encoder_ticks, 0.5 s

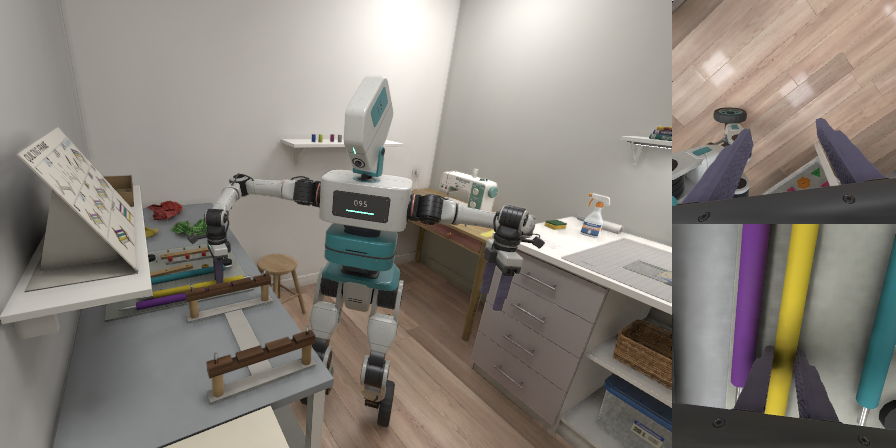R joints 107 102 -117 117 -98 82 62, 301 -485 24, 1 -1 -100, -71 -70 0, 25. L joints 123 97 -103 120 -83 109 -51, 301 451 174, 0 0 -100, 97 26 0, 80. Torso joints 323. Base. Camera 1283 189 709, -91 -22 -35, -26 96 7
3270,3206,713,3377,931,2984,2752,25,3452,3155,871,3417,1101,3289,1473,80,323,0,0,2048

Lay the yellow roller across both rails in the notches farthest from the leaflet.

3288,3184,778,3375,983,3073,2801,16,3452,3155,870,3416,1101,3289,1473,80,323,0,0,2048
